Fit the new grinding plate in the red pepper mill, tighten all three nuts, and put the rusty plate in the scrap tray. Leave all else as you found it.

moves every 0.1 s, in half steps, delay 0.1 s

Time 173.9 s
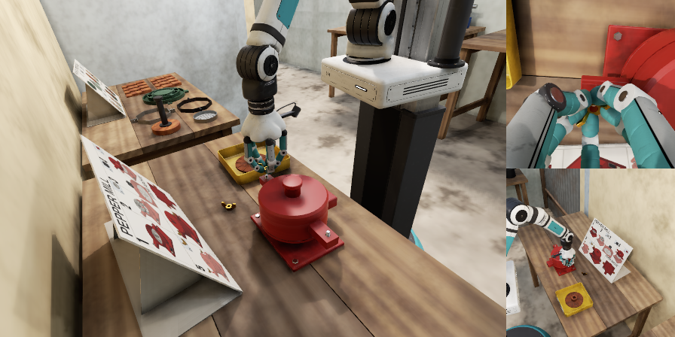C533 R498598404500600500462500408013t500490645i512496647m511514646r490513646l489496647e549462454

R501510502
R501510502
R501510502
R501508502
R501504502
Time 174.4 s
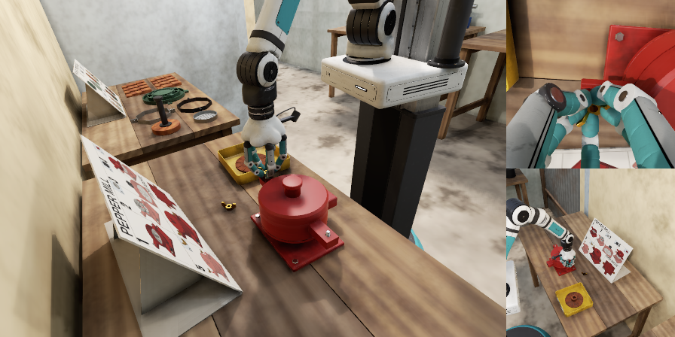C533 R498602404500600500462500408013t500490645i512496647m511515646r490513646l489496647e547463452

hold
Rt500510494m487485489r513487489
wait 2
R503500501500536500500
R504500500500572500500
R504500500500584500500
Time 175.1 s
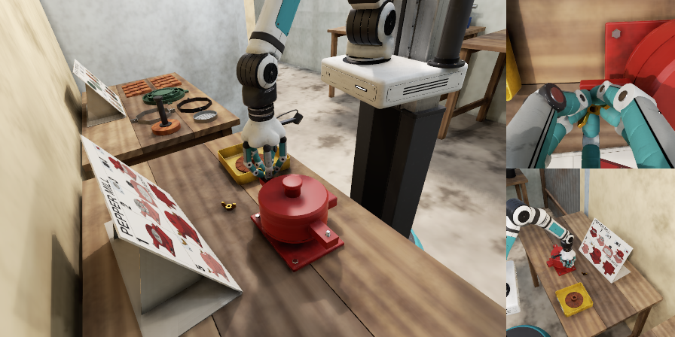C533 R498602403500600500445500416013t500490645i511495647m510515646r491514646l490495647e547464452

R504500500500586500500
R504500500500586500500
R504500499500586500500i483508488r511485489
R504500499500586500500
R504500499498586501500i483509488l518504489
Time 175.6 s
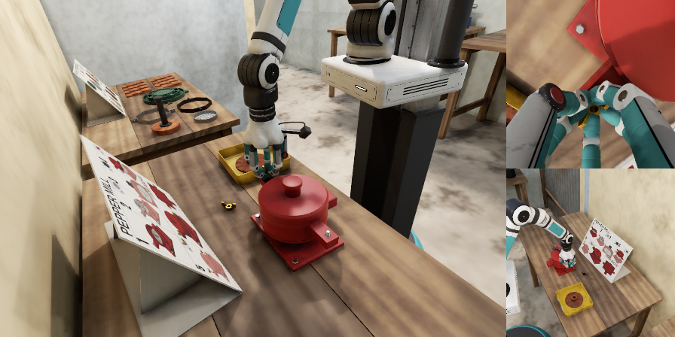C533 R499602403500600500402500483013t500490645i511495647m511514646r491514646l489496647e547464452

R504500499498586501500
R502498499500580500500
R502498499500550500500
R503498501500518500500i484509489r510485489
R503494501
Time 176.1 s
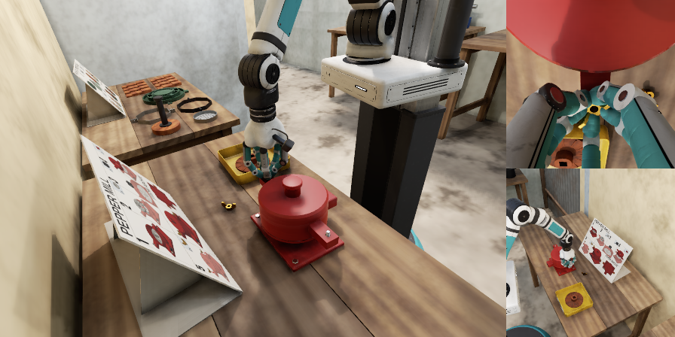C533 R499602402500600500410500544014t500490645i511495647m511515646r491514646l489496647e547464451

R503492501
Rr510484489l518503489
hold
hold
R503492501500498500500t500505497i491505495m494492495r505492495l509502495
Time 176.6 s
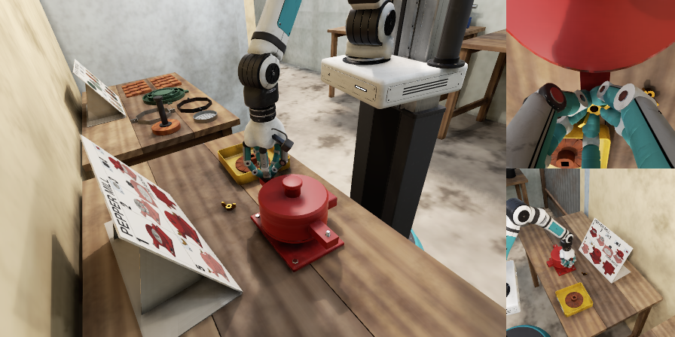C533 R499602402500600500411500545014t500490645i511495647m510515647r490514646l489496647e547464452

Rt500501500i499500500m500499500r501500500l500501500
Rt500499500i501500500m500501500r500501500l499500500
R501494502498498501500
Rt500499499i500500499m500500499r500500499l500499499
R501494502t500499499i501500499m500500499r500500499l499499499
R501486502t500495500i505498499m503503499r497503499l496498499
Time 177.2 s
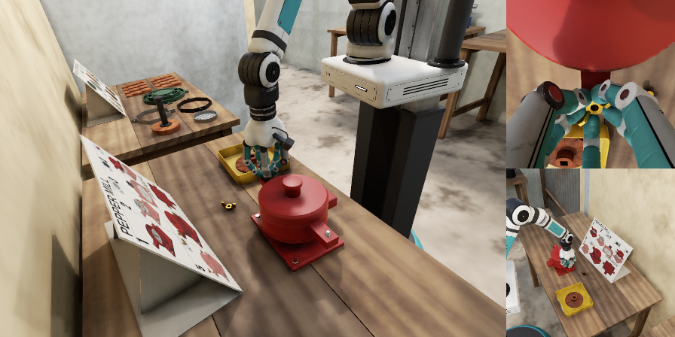C533 R499601402500600500410500544019t500488645i513495647m512517647r489517647l487496647e548464452

R501476502500498500500t500490501i511497499m505506499r494506499l490497500
R493462505500492500500t500487501i514496499m506508500r493508500l488496500
R480454503500480500500t500490501i509498500m504505500r495506500
R456464504500454500500t500494501r498502501
R433480504500428500500i501500501m500499500r500499500
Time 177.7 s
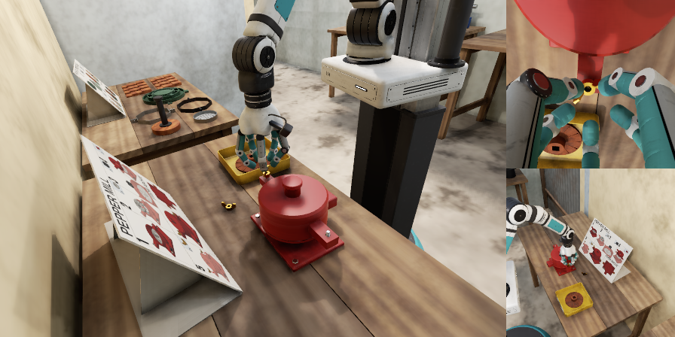C533 R496593402500600500405500532040t500475646i525491646m517524646r483524646l476492646e550461455

R423498506500414500500r501498500
R425512505500408500500t500499500m498498500
R433532504501406502500r501499500
R444552504501404502500m499499500
R459568505500404500500
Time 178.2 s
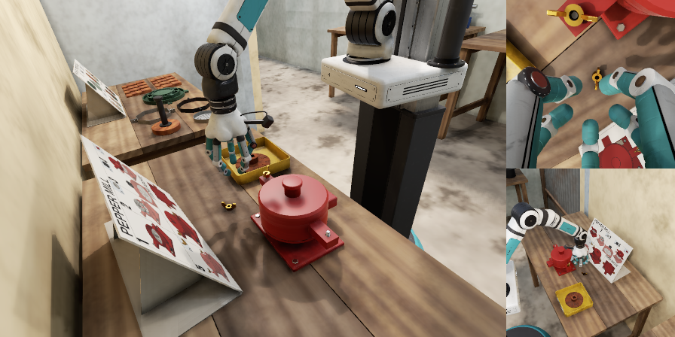C533 R476597403500600500413501451038t500473647i526491647m516522646r484522646l474492646e539468453

R474576504498404501500
R486570503499418503500
R496550501499442503500
R501526502498466501500
hold
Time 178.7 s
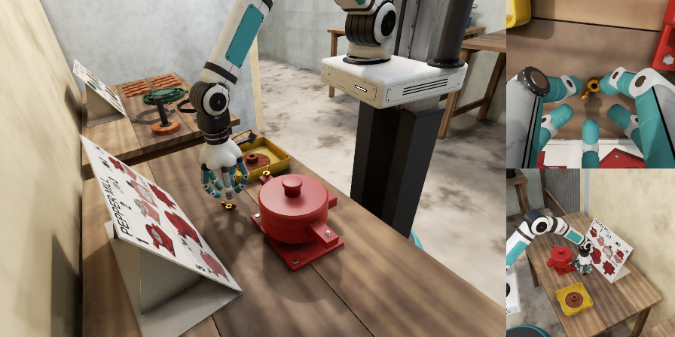C533 R470614403500600500467500405038t500473647i526491647m516522646r484522646l474492646e529480448

R501500502
hold
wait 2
R503502501
R503510501
R502522499
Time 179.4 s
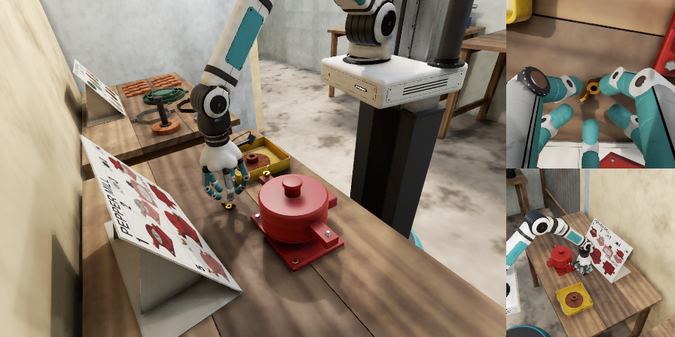C533 R470615403500600500470500405038t500473647i526491647m516522646r484522646l474492646e529481447

R502532499500502500500
R501536502
R501536504
R501526502
R501516502
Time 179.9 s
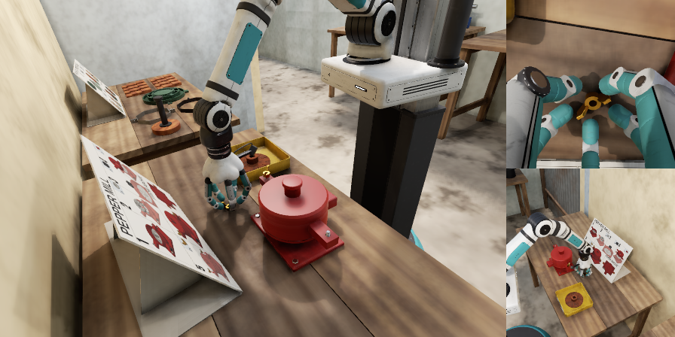C533 R470624403501600500469500405038t500473647i526491647m516522646r484522646l474492646e526487445

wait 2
R503500503
hold
Rt500503500i497501500m499498500r502498500l503501500
Rt500505500i496501500m498496500r503496500l504501500
Ri495501500
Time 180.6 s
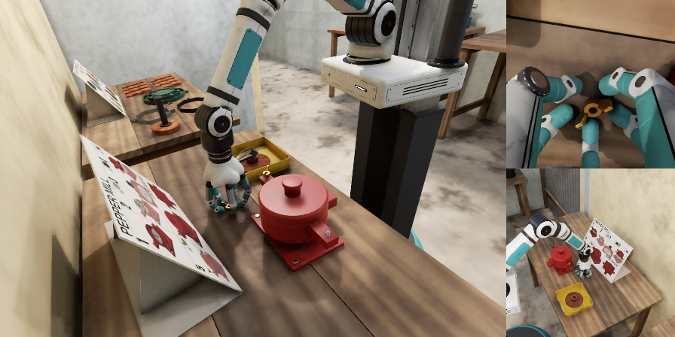C533 R470626403500600500469500405037t500473646i525492646m516522646r484522646l475492646e525488445

Rt500505500i495502500m497496500r503496500l504501500
Rt500505500i495502500m497497500r503496500l504502500
Rt500505500i495502500m497497500r503496500l504502500
Rt500505500i495502500m497496500r503496500l504502500
Rt500505500i495502500m497496500r503496500l505501500
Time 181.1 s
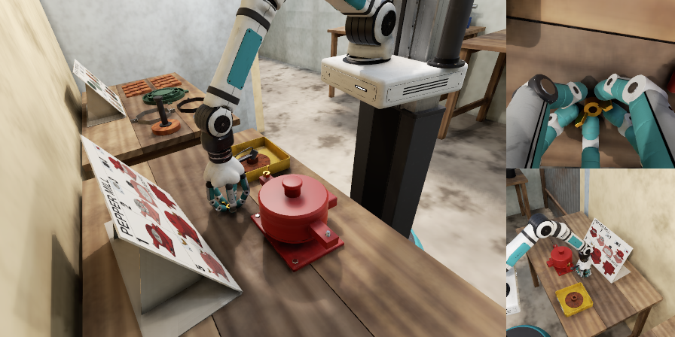C533 R471626403500600500469500405023t500482646i519494647m512517646r488516647l481494646e525488445

Rt500505500i495502500m497496500r500499500l505501500
Rt500505500i494502500m500500499r500500499l505502500
R501502504t500505500i494502499r500501499l505503499
Rt500501500i494503499l506503499
Rt500499500i494502500l506502500
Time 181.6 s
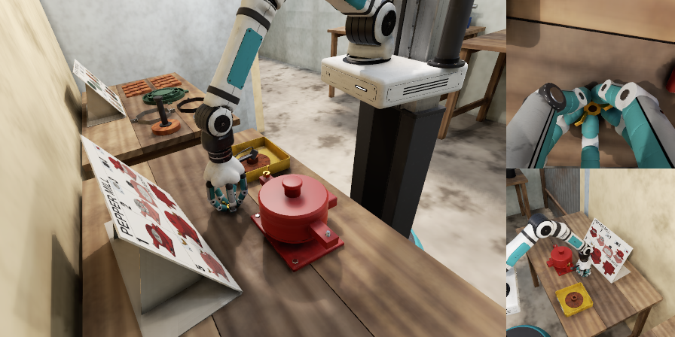C533 R471626403501600500469500405017t500488647i513495647m511516647r488516647l486495647e525488445

Rt500503499i496501498m498497499r502497499l504501498
Rt500508496i489504493m494491495r506491495l510503493
Rt500513493i483506488m490486491r510486491l516505488
Rt500513492i481506487m489485490r511484489l518506488
Ri482505488
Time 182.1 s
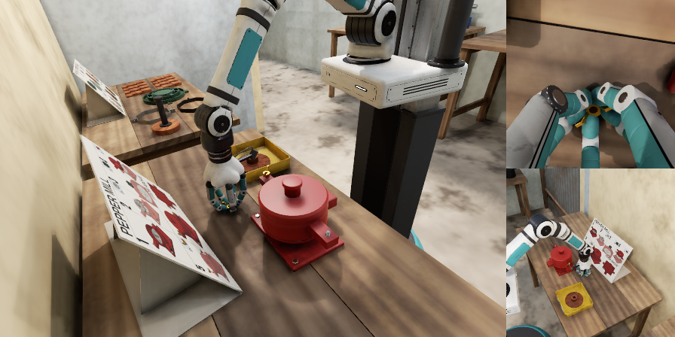C533 R471626403501600500469500405015t500491646i511497647m511514646r489515646l488496646e525488445

R501496502r512486490l517505489
R501486502i482504489
R501466502m488487490r513487490
R503446501
R504428500
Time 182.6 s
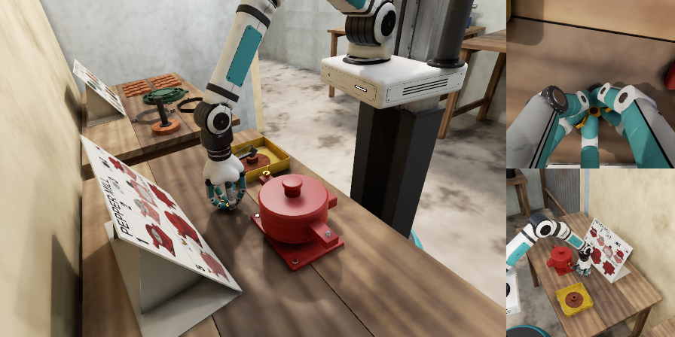C533 R470623403500600500469500405014t500491646i511497647m511514646r488514646l489496646e526486445

R507416497
R517412487500502500500
R530416473
R547426461500502500500i482503489m487487490r513487490l516504490
R560438449500504500500
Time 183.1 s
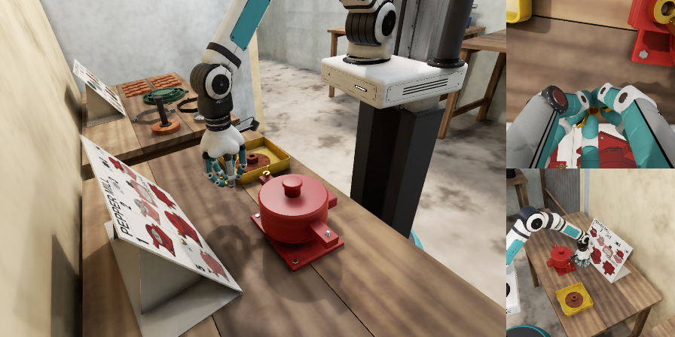C533 R474602399500600500468500405014t500491646i511497647m511514646r489514646l489497646e535474449

R567444440
R571448439
R571454439499502498500
R572458436499504498500i482502489r514487489l516503490
R574468435
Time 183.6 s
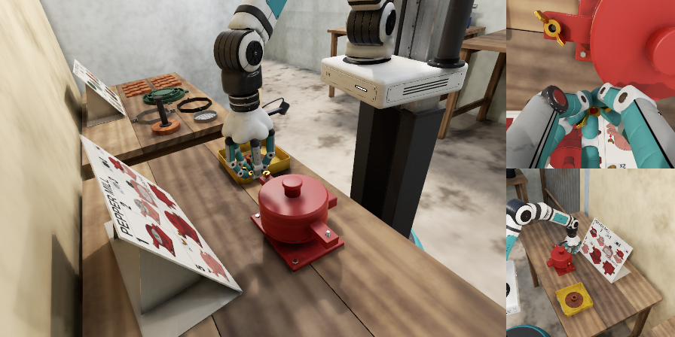C533 R492587383500600500466500406014t500491646i511497647m511514646r489515646l489497646e548467447

R577480432500502500500t500512492m486488489
R577496432
R577508432499502498500
R574520435499504498500
R569532439
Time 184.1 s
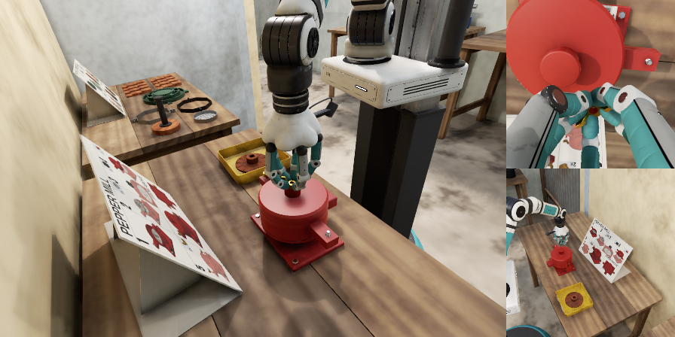C533 R513584363500600501464501407013t500491645i511497647m511514646r489515646l489496646e556468439

R559544452498502501500i483502489m486489490r515488489l515505491
R543550466
R523542481
R509530495
R503518501
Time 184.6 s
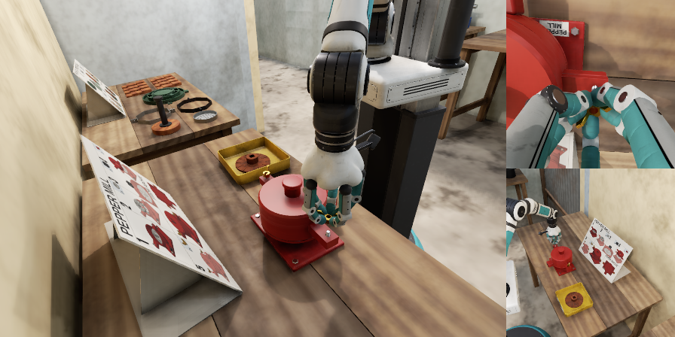C533 R526595351500600501462500408014t500491645i511497646m511514646r489515646l489496646e559476429

hold
hold
Rt500513492i482506488m485489490l515504491
Rt500512493
R501498504
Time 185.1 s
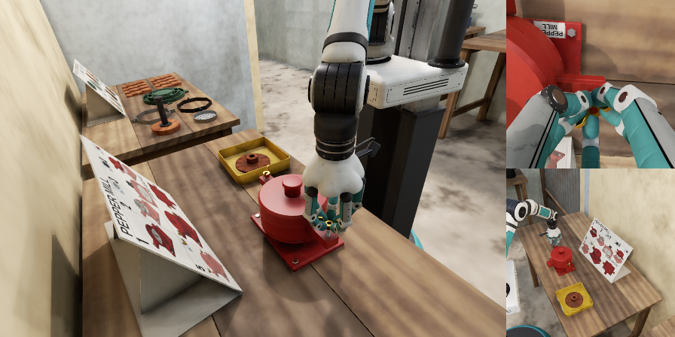C533 R526598350500600500462500408014t500491645i511497646m511514646r489515646l489496646e559477428

R501500504i482504488m485489490r515487489l515503491
R501504504
R501510504
R501512504
R501512502
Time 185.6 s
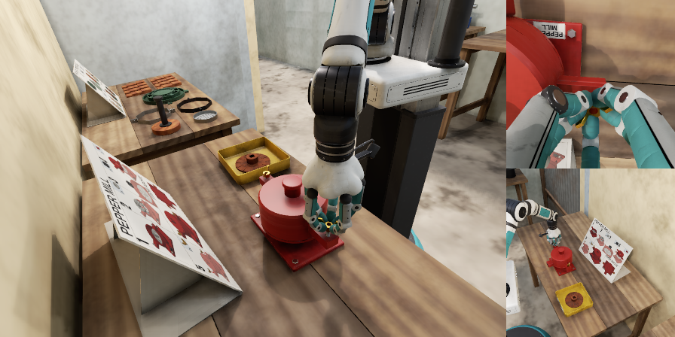C533 R526599351500600500462500408014t500492645i511498646m510514646r489515646l489496646e559477428

R501508502
R501504502
R501502504
hold
hold
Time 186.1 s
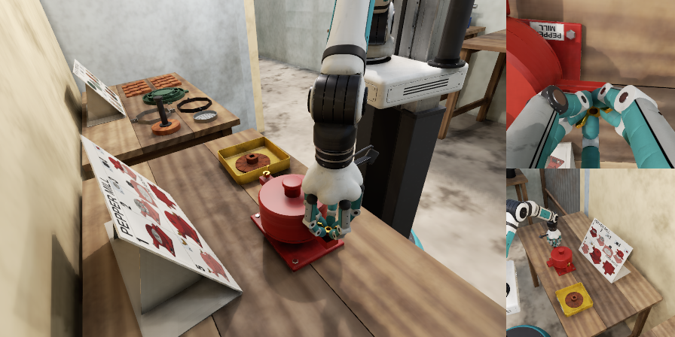C533 R526602351500600500462500408014t500492645i511498646m510515646r489515646l489496646e558479427

R503498501500538500500i481503488m485489490l514503492
R504498500500576500500
R506498500500586500500m484489490
R506498500500588500500i483505488m484489489l514502492
R504500499500588500500
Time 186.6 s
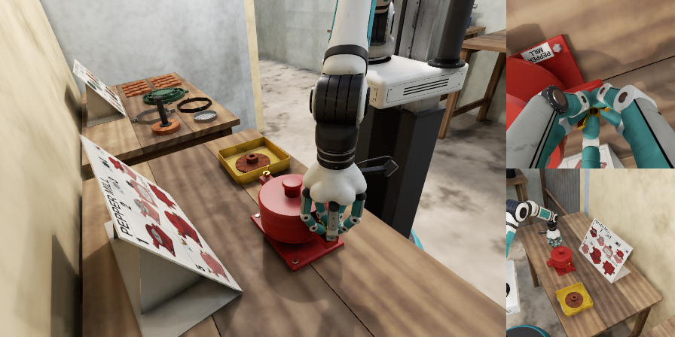C533 R527602350500600500420500439014t500492645i510497646m511515646r489516646l489497646e559479426

R504498499500582500500l517505488
R503498501500552500500i483505489
R503496501r514486489
R501494504l517505489
R501492504
